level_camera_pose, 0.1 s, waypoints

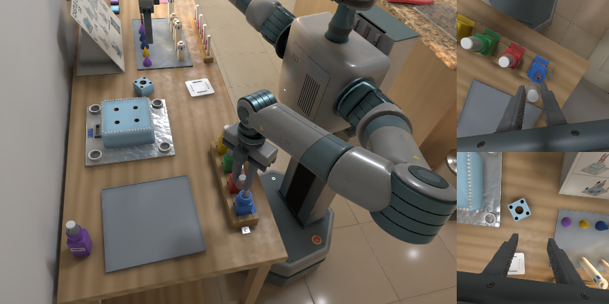R -230 698 1148, 0 100 0, -20 0 98, 56. L 103 740 540, -1 100 0, 76 1 -65, 28. Base. Camera 1767, 7 75 65, 100 -9 0
R442675537500600500480500598056 L526685385499600500576501435028 B500500500

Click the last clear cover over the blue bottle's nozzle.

L530685385500600500578500437000 B500501500
